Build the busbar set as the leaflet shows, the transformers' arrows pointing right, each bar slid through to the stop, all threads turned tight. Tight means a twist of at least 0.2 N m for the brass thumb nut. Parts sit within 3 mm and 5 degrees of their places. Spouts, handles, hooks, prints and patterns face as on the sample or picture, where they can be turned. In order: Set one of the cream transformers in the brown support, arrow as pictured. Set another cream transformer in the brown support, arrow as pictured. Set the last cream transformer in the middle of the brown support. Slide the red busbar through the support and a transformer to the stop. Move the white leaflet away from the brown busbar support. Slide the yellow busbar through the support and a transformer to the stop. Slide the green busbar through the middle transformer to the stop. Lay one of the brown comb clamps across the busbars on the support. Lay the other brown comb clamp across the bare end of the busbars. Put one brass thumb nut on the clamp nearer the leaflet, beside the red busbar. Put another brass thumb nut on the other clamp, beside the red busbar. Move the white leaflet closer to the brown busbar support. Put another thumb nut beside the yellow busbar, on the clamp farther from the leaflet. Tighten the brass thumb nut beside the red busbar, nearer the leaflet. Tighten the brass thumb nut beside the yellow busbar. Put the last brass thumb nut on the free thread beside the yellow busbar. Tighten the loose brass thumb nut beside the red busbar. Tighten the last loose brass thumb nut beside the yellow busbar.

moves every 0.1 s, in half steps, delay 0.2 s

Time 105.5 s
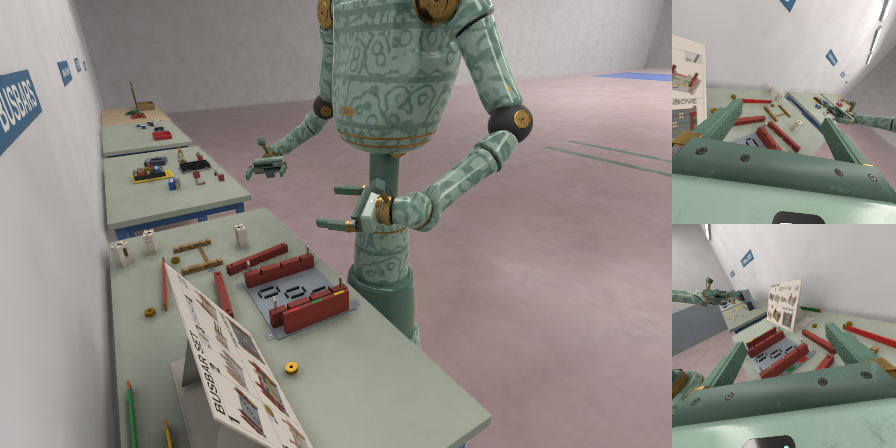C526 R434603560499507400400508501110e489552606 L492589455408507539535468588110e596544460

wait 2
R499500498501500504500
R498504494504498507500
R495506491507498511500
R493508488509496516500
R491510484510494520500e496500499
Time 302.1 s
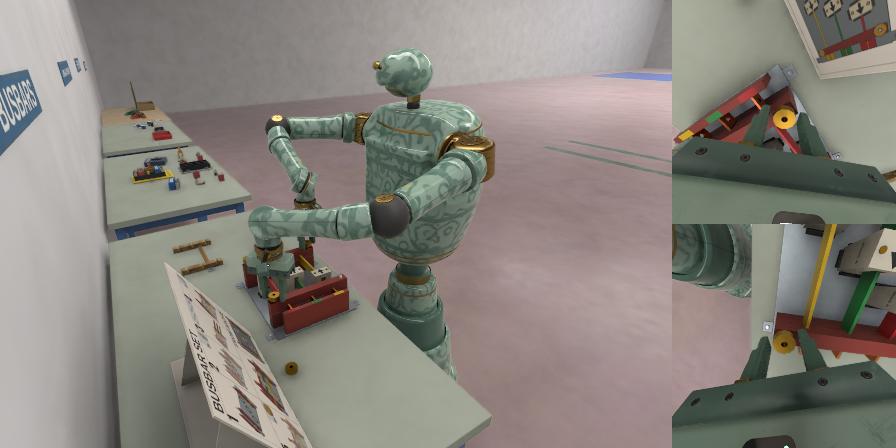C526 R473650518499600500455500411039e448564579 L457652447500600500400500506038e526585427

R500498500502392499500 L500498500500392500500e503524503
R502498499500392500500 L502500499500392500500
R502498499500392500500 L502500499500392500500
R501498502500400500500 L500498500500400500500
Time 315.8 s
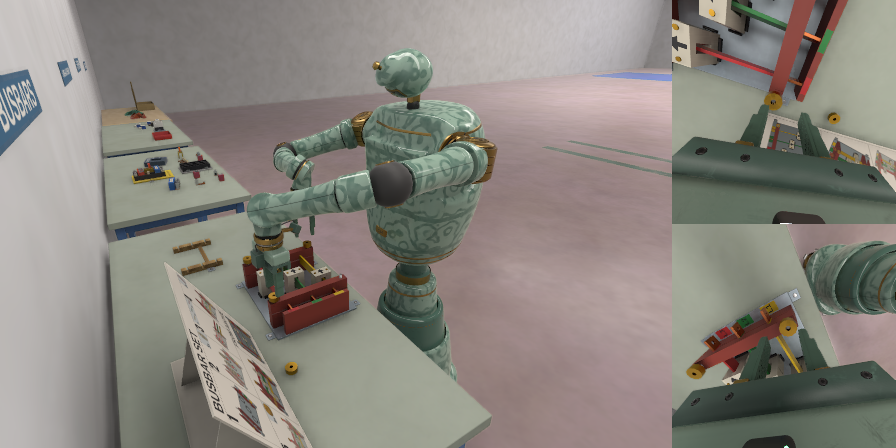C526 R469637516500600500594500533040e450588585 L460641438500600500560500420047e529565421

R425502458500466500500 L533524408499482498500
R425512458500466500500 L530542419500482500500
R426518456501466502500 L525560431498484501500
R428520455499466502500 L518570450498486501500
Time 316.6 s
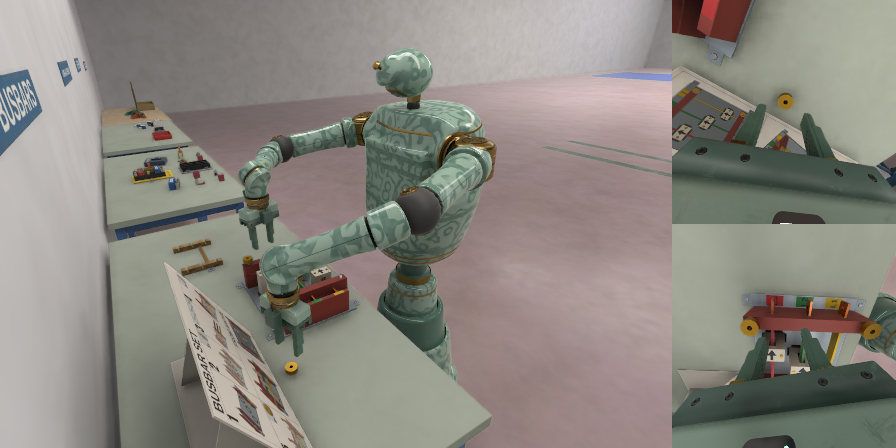C526 R437640497501600500565499576046e451582567 L470660408501600500577499436050e537578414

R476508486499488502500
R488504493501494502500
hold
hold
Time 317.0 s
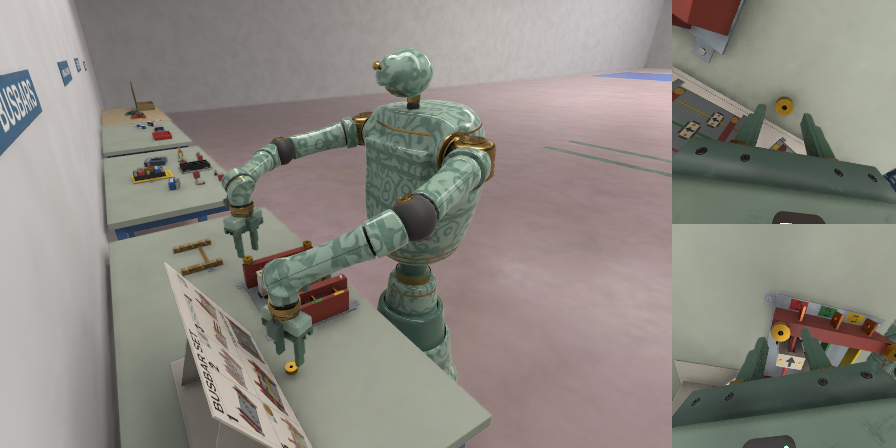C526 R429642493500600500555500583046e452582561 L471664407501600500578499437050e536580415

hold
L500508500
L502520499
L502532499
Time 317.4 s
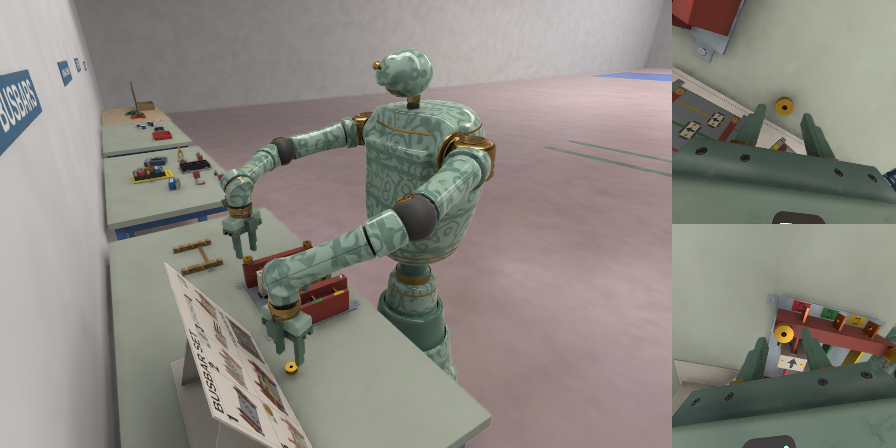C526 R429642493500600500555500583046e452582561 L471664407501600500578499437050e536580415

L499538498499498502500
L500534500
L502522499500500500500
L501510502
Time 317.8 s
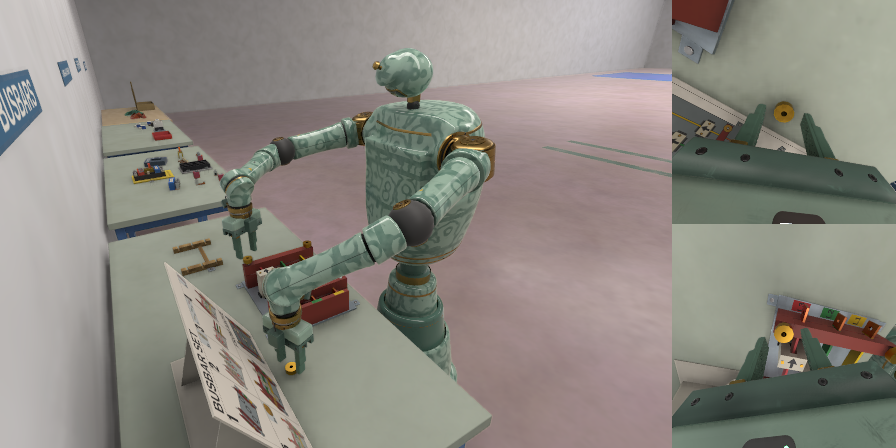C526 R429643493500600500555500583046e452582561 L471671407500600499578499438050e535585417

L501502502
hold
L502498499500500500460
L500498500500500500460
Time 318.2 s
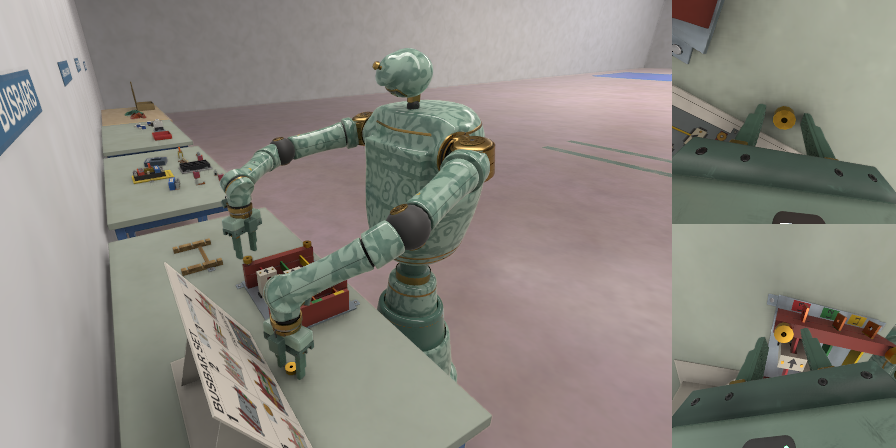C526 R429643493500600500555500583046e452582561 L471673407501600500578499438050e535586418

L500500500500500500460
L501500502500500500490
L501500502500500500490
L501500502500500500490
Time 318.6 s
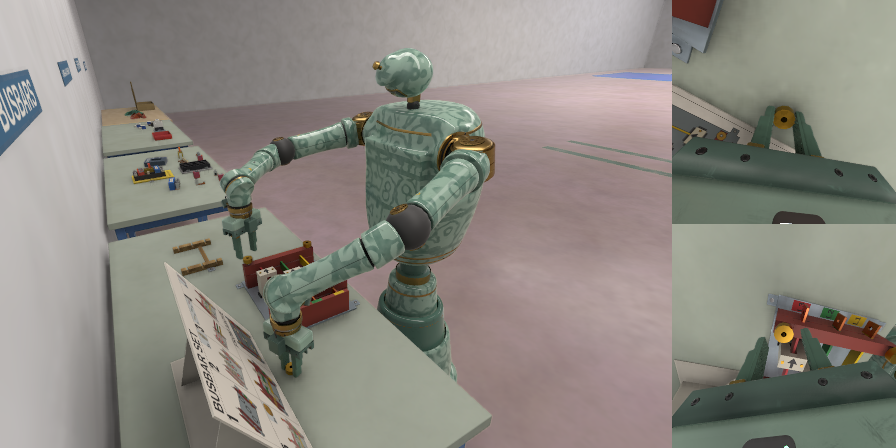C526 R429643493500600500555500583046e452582561 L471673407501600500578499438026e534586418

hold
hold
L502500499
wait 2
R502500499500454500500
R502500499500408500500 L500498500
R501498502500396500500 L500490500500496500500
R501498502500396500500 L501478502500494500500
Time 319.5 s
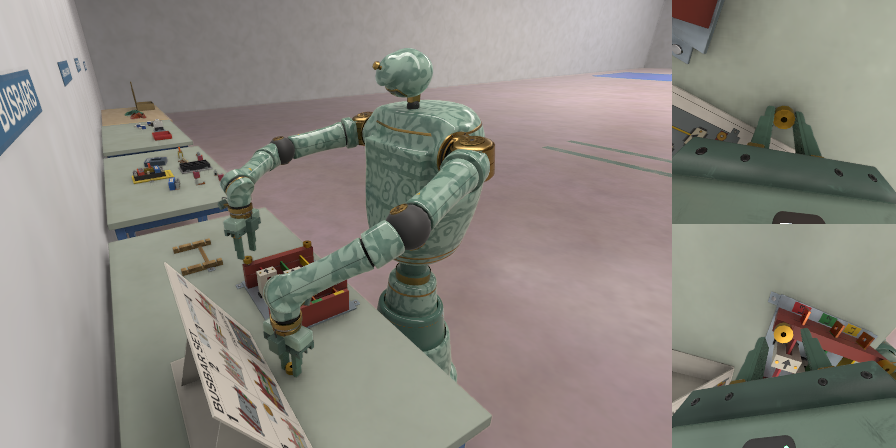C526 R429643493500600500524500597046e452580561 L471673407501600500578499438026e534586418

R501498502499394498500 L504458507500490500500
R502498499499394498500 L508442514500484500500
R502498499500394500500 L517434533500478500500
R500498500500394500500 L525434555500474500500
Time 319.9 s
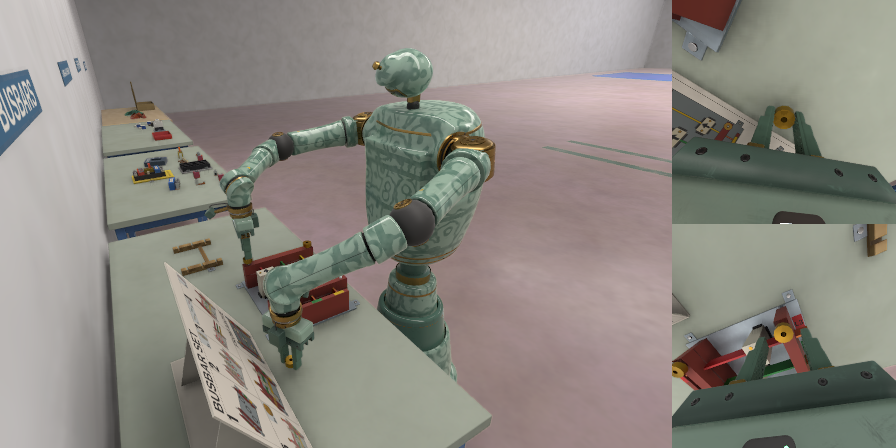C526 R429643493500600500446500584046e451577561 L471665409500600499583499444026e537580415

R502498501500394500500 L534442572500472500500
R502498501500394500500 L539452583502472499500
R501498502500394500500 L540462589502472499500
R500500500499394498500 L541470591501472498500
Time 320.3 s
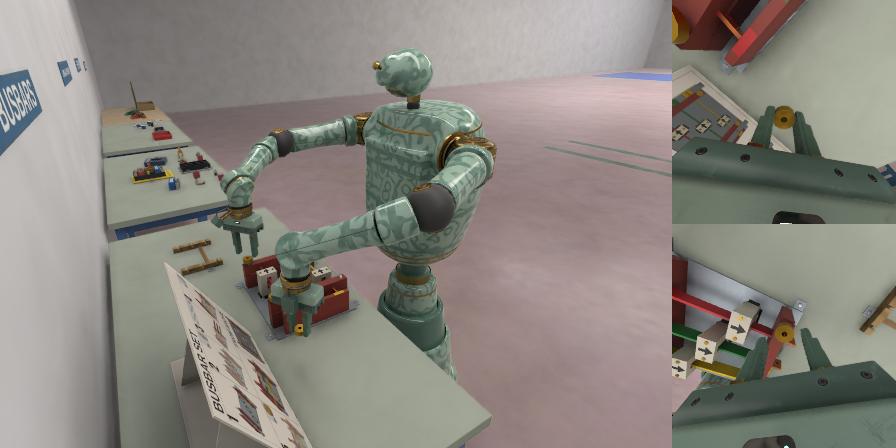C526 R429643493500600501402499518046e451574560 L478653423500600499593500463026e544571409

R500500500499394498500 L541474592501472498500
R501498502500396500500 L542478594502470499500
R501498502500396500500 L542482594502470499500
R500498500500394500500 L542482594500472500500
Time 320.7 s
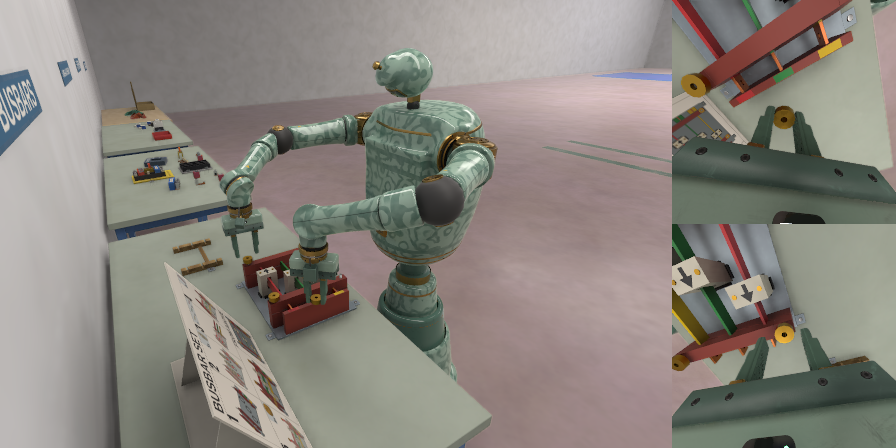C526 R429643493500600501419500441046e451571559 L487647443500600500599500484026e546567408

R500498500500394500500 L541486592500472500500
R502500501500394500500 L540492589501474498500
R500500500500394500500 L535500578501478498500
R500498500500402500500e500500500 L527506561500482500500
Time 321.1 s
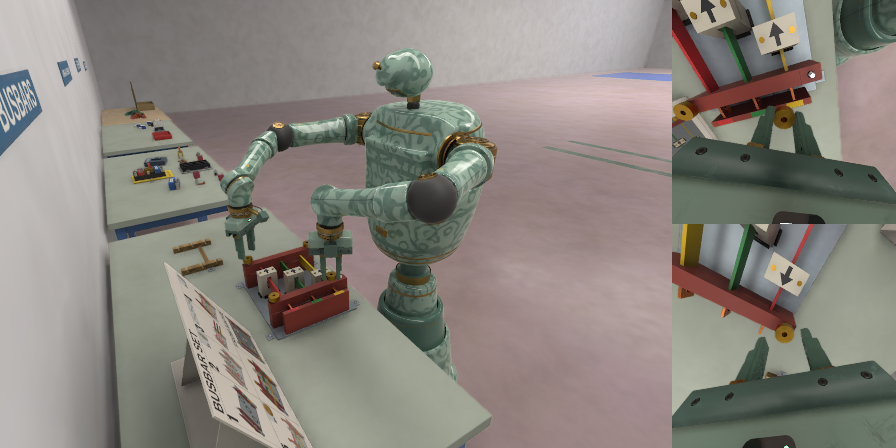C526 R429643493499600500487500401046e451569559 L496644463500600499600500506026e541568410

R500498500500440500500 L517512539500486500500
R501500502500480500500 L510514520502484499500
L504508507502454499500
L501502502500418500500
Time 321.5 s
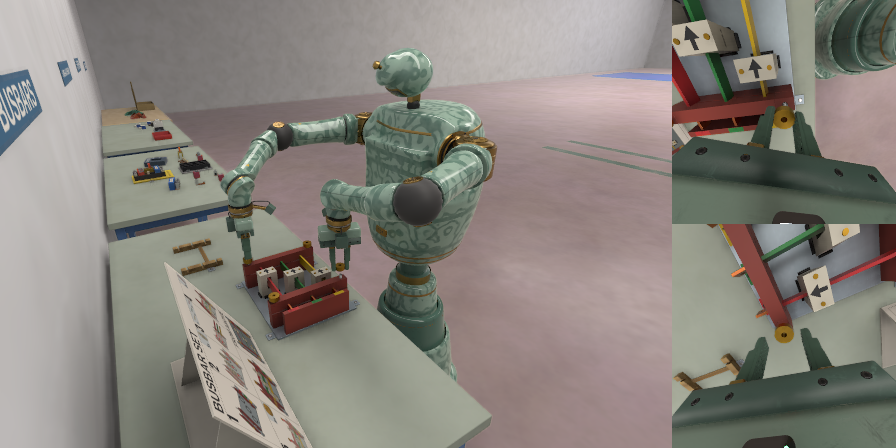C526 R429643493499600500534500406046e451569559 L501646472501600500598499519026e537571413

R502498499500500500500 L500500500498402501500
L502500499500398500500
L502500499501398502500
L500498500498400501500
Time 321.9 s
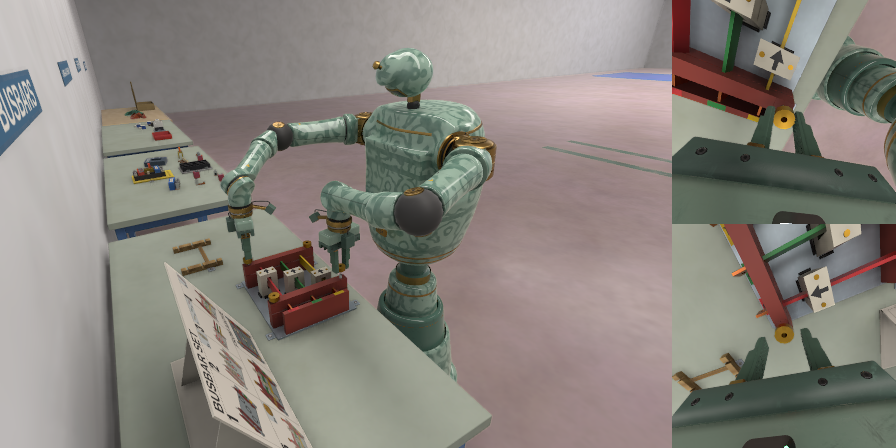C526 R429643493499600500534500406046e451569559 L501646473501600500563499577026e539577413

L500498500498400501500
L501498502500398500500e509540502
L501500502500398500500
L502500499500400500500
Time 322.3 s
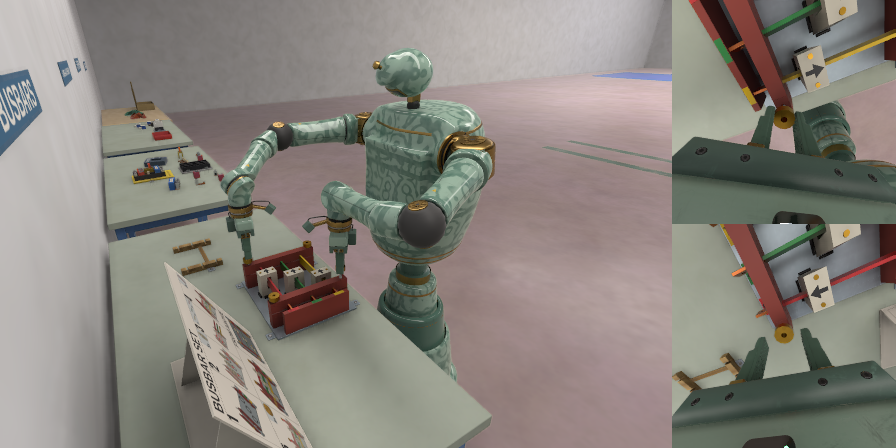C526 R429643493499600500534500406046e451569559 L500646473501600500490500600026e541585413

L500498500500398500500
L500500500500398500500
L500500500498400501500
L502500499498400501500e503518505
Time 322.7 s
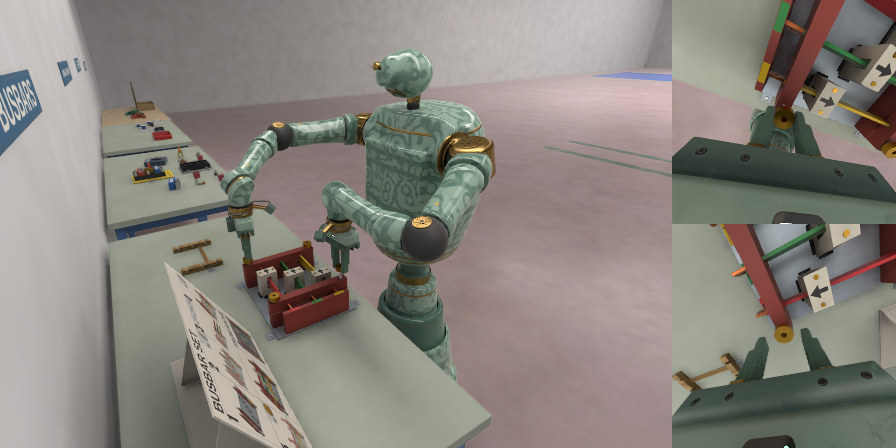C526 R429643493499600500534500406046e451569559 L500646473500600501423500564026e543592414

L501498502500398500500e501502502
L501498502500398500500e500498500
L501500502500400500500e501506502
L502500501500406500500
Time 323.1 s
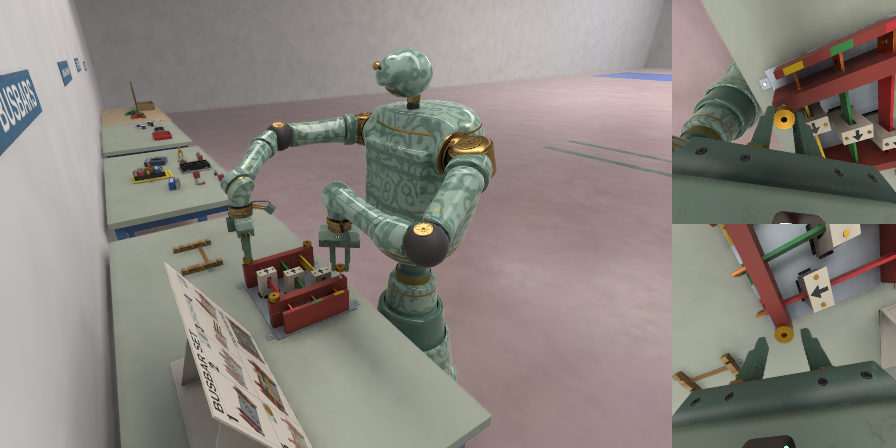C526 R429643493499600500534500406046e451569559 L500646473500600500400500491026e543594414

L502498499500442500500
L500498500500480500500
hold
hold
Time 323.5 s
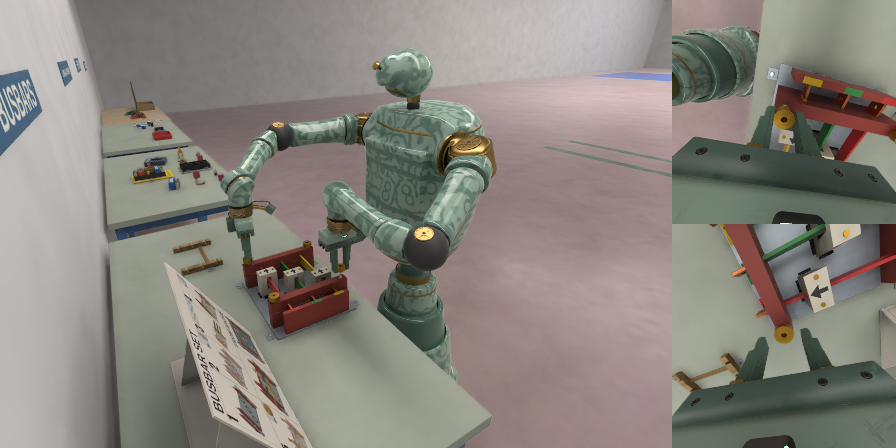C526 R429643493499600500534500406046e451569559 L500646473500600500415500448026e544597415

R500506500 L500504500500500500500
R500514500 L502510499
R500522500 L502514499
R500524500 L500514500
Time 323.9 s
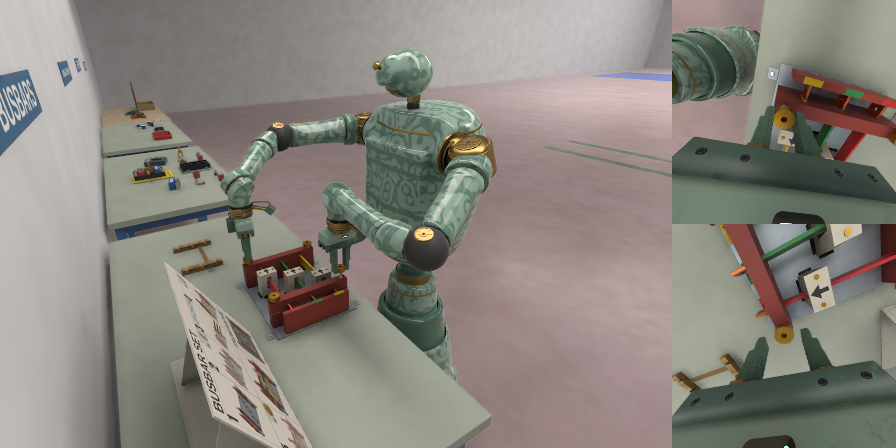C526 R429644493499600500534500406046e451570559 L500647473500600500415500448026e544598415

R501522502 L500512500
R501514502 L501510502
R502508499 L502506501
hold
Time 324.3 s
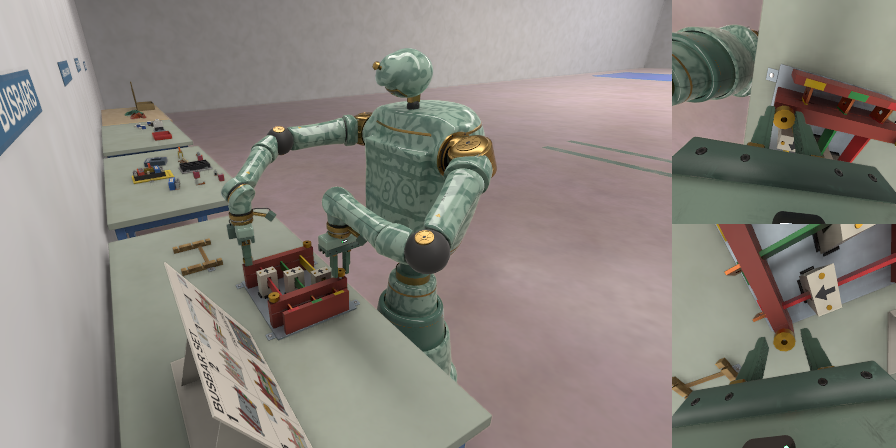C526 R428649493499600500534500406046e452573558 L500650472500600500415500448026e545599416

hold
R500498500499500498475
hold
hold
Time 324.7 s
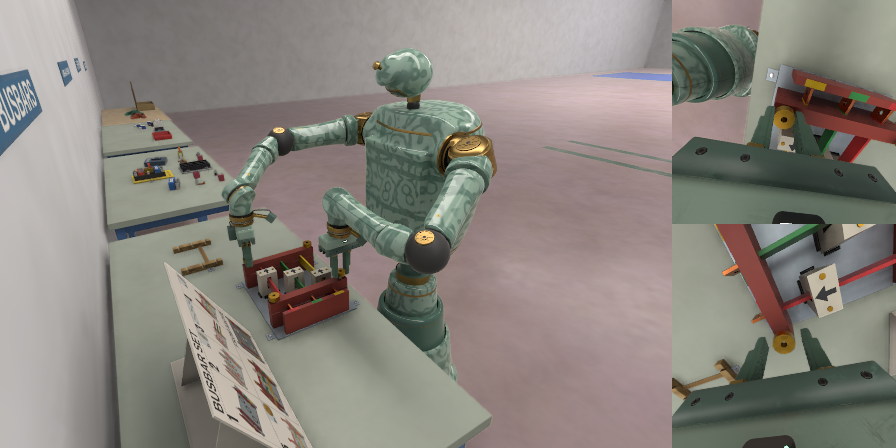C526 R429649493500600500534500406041e452573558 L500650472500600500415500448026e545599416

hold
R501500502500506500500 L501504502500506500500
R501500502500542500500 L501502502500544500500e494476493
R501502502500582500490 L502502501500586500500e488454487
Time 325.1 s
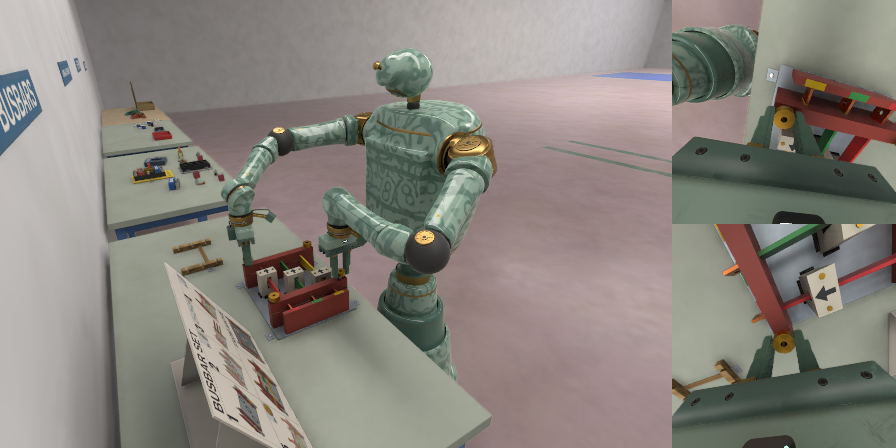C526 R429649493500600500532500405028e452573558 L500650472500600500414500449026e545599415

R500502500500598500500 L502502499500604500500
R500504500500600500500 L502502499500606500500
R500504500500602500500 L502502499500606500500
R501504502500600500500 L501502502500606500500
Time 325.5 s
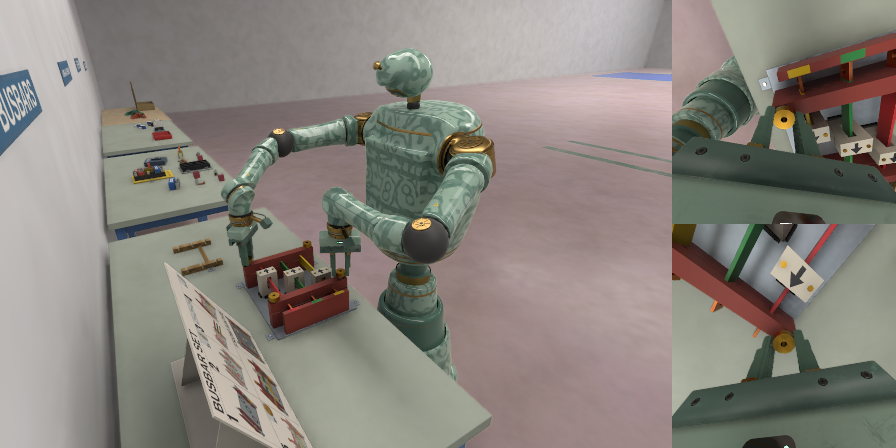C526 R429649493500600500464500407028e452575558 L500650472500600500402500520026e542590413

R501504502500600500500 L501502502500606500500
R500504500500602500500 L501502502500606500500
R500504500500602500500 L500502500500606500500
R500504500500600500500 L500502500500604500500
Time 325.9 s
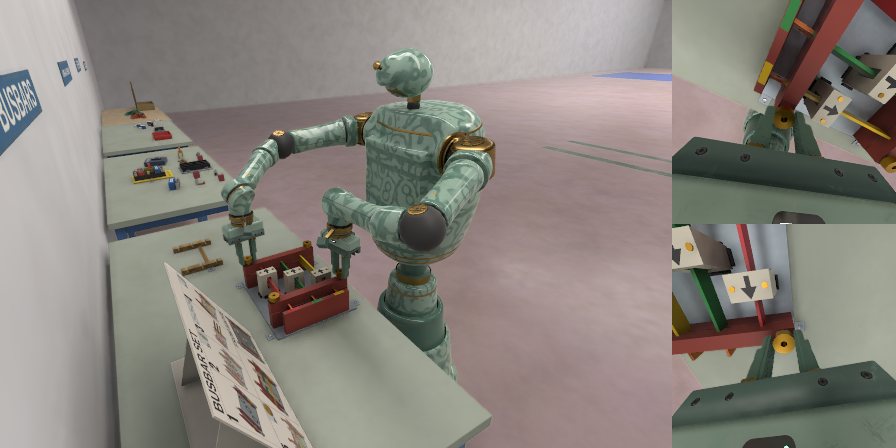C526 R429649493500600500409500458028e452576559 L501650472500600500447500585026e540583413

R500504500500602500500 L500502500500606500500
R500504500500602500500 L501502502500606500500
R500504500500600500500 L501502502500606500500
R500504500500600500500 L501502502500606500500
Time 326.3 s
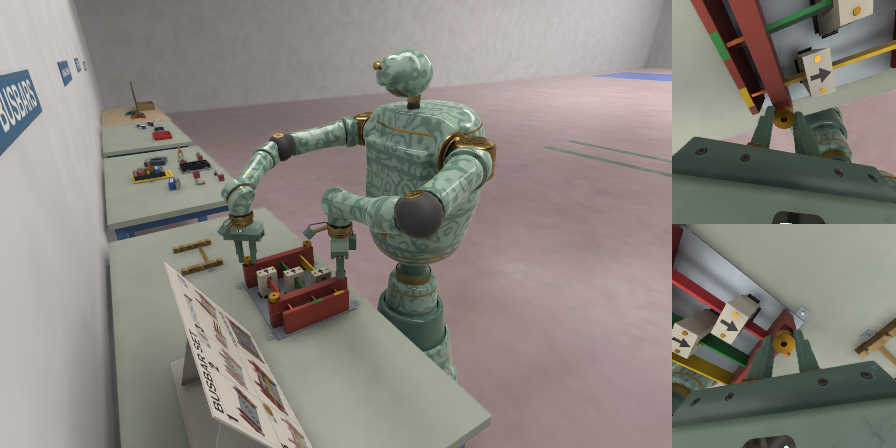C526 R429649493500600500406500534028e452578560 L501650472500600500524500597026e538576413

R500504500500602500500 L501502502500606500500
R500504500500602500500e503522503 L501502502500606500500
R500504500500600500500 L501502502500606500500
R500504500500600500500 L501502502500606500500
